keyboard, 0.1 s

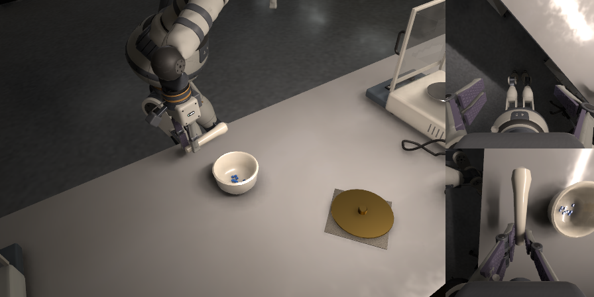R -140 571 625, 3 100 3, 62 0 -79, 17. L 120 394 1025, 0 100 0, -31 0 -95, 120. Camera 659, -7 69 72, 99 11 0

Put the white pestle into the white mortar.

R> d2 r2 s4 k1 j1 x17
